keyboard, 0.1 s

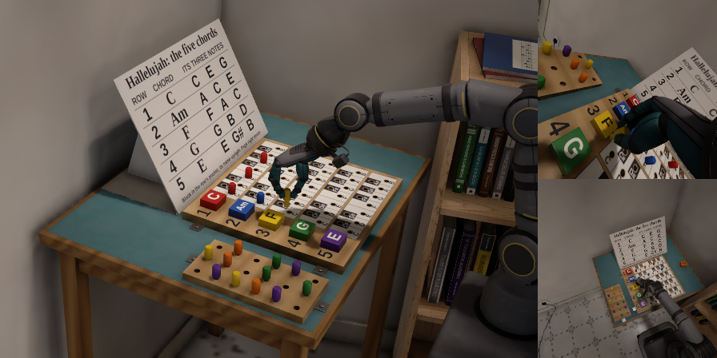R 97 831 1308, -1 100 -1, -98 0 18, 9, tips 13 29 104, 20 49 105, 5 51 105. Base. Camera 918, 4 52 85, 100 -7 0

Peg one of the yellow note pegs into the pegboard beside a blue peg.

> d9 w22 e3 x9
